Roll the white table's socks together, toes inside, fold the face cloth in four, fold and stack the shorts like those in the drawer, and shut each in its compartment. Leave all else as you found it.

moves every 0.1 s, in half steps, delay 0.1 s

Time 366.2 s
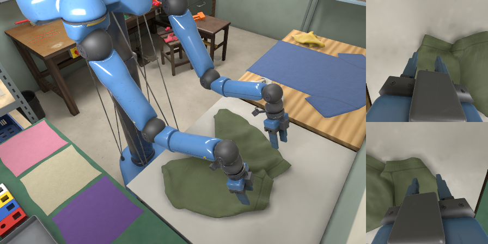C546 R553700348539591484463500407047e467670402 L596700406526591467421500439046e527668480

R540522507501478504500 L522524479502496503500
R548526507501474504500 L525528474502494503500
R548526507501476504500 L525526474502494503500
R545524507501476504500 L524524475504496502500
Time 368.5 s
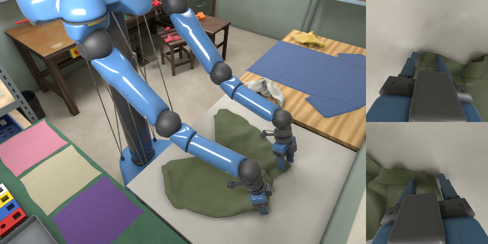C546 R571721351537593497491500400063e483655395 L606722395525593472424500434051e537654469

hold
L501502502500500500462
R500498500500500500460
R500500500500500500490
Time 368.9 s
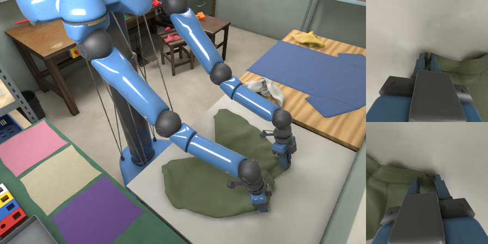C546 R571721351537593497491500400036e483655395 L606723395524593472424500435012e537654469

R500500500500500500490 L500500500
R500500500500500500495
R500500500500500500495
R500500500500500500490
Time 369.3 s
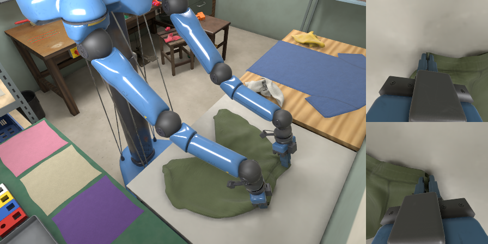C546 R571721351537593497491500400022e483655395 L606722396524593472424500435006e537654469

R500498500500500500490
R500498500500500500490
R500500500500500500490
R500500500500500500490
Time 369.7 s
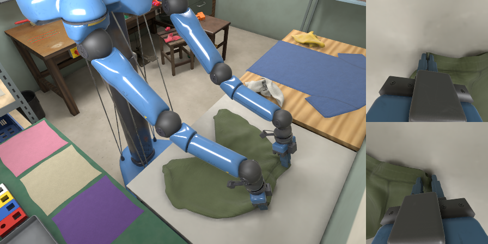C546 R571721351537593497491500400020e483655395 L606722396524593472424500435006e537654469

R500500500500500500492
R500500500500500500492
R500500500500500500494
hold
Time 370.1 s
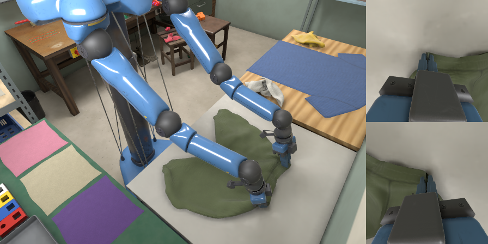C546 R571721351537593497491500400008e483654395 L606722396524593472424500435006e537654469

hold
hold
hold
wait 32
R498478501499504496500 L498476504498498497500
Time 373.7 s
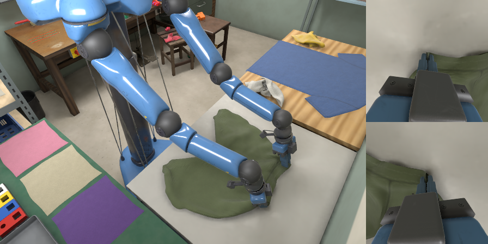C546 R571721351537593497491500400007e483654395 L606722396524593472424500435006e537654469

R496456501498508491500 L495452506494496495500
R491448502498508491500 L493442508494496495500
R492444503498508491500 L495438506492496493500
R492442503496512485500 L498438501490498490500
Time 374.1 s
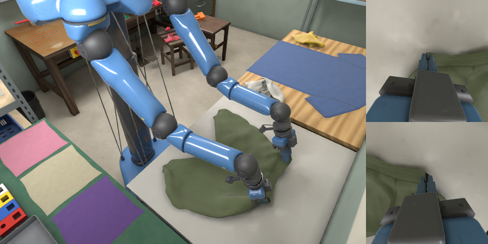C546 R570712351542590494485500401007e479660398 L605712397529591469426500433006e533660472

R490442503494516482500 L502440496486502488500
R488440504493518480500 L504440492485504486500
R488438504495518479500 L505438494484504485500
R488438504495518479500 L504438495482502486500
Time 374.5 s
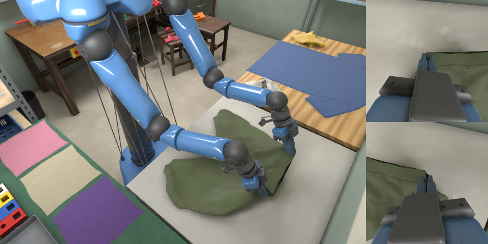C546 R568699352553583484473499404007e472667402 L606699396536584459425500434006e530664476

R487438502493518480500 L504438495483502488500
R487438502493518480500 L502438493485504486500
R488438504495518479500 L504438492484504485500
R491440502491518482500 L506440488485504486500
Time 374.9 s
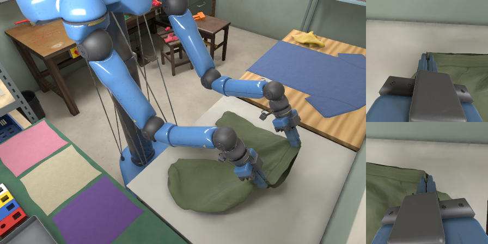C546 R565685352562573472460499408007e466672407 L606685394544573448424500436006e528667479

R493440498490518483500 L507438482483504488500
R496438495490518483500 L507436480483504488500
R496438495489518486500 L509438481486504488500
R495438496489520486500 L510438480486506488500
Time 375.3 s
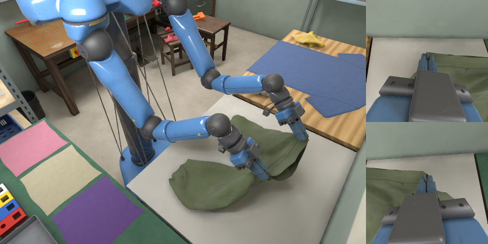C546 R564671352567562458447499415007e464675410 L608671391549562438422500438006e528667479

R495438496488520484500 L509438481484506489500
R495438496488518484500 L507436482483504488500
R493438498490518483500 L507438480483504488500
R496440498490518487500 L509442478486508491500
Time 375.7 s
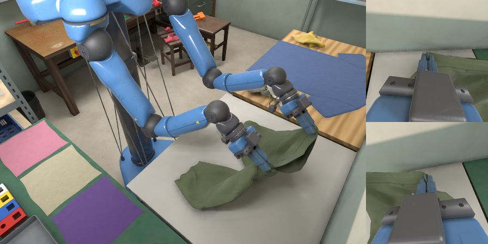C546 R563657351566550444436499424007e465675412 L610658386551550430419500441006e530666478

R500444500490516490500 L513446480490512493500
R501448502491516492500 L514446482491512494500
R500448503491516492500 L514448482491512494500
R498446501491514492500 L513446480490512493500
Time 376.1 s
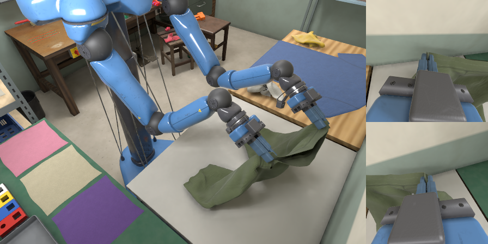C546 R562645351562540433426500432007e469673414 L613645382548541422415500448006e534662476

R498450501490514493500 L510450483490510493500
R498468501 L504468489492506496500
hold
hold
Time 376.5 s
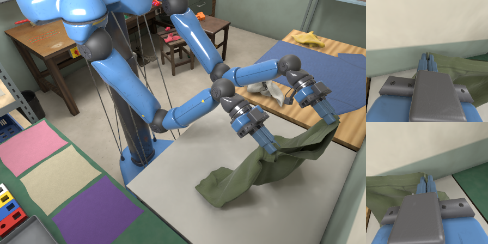C546 R562637351558534426421500438007e473671415 L615637379544534417412500453006e538657474

hold
hold
hold
L498498501
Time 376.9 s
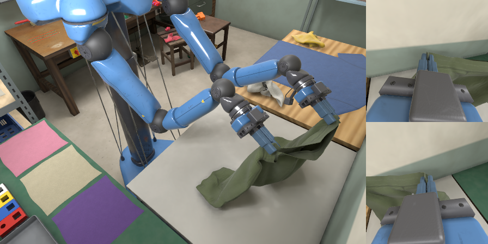C546 R562637351558534426421500438007e473671415 L615637379544534417412500453006e538658474

hold
L498498501
hold
hold
hold
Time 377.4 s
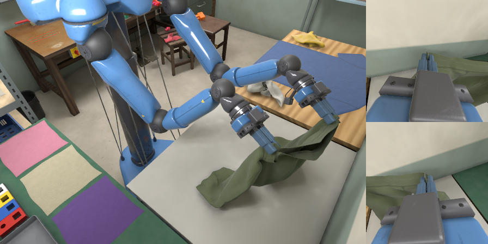C546 R562637351558534426421500438007e473671415 L615637379544534417412500453006e538658474

hold
R500492500 L498494501
R500482500e502484499 L498482501e502484499
R498472501e498472501 L498470501e502468499
R498462501e498462501 L498460501e502460499
R497452502e503458500 L498454501e503456498
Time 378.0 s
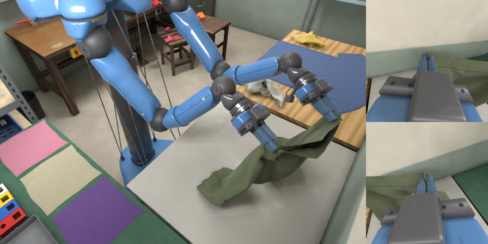C546 R563634351558534426421500438007e473667415 L615634379544534417412500453006e538654474

R498446501e506454498 L498448501e505454496
R500450500e506456498 L498450501e503454498
R500456500e502458499 L500456500e502456499
R498458501e500460500 L500458500e502458499
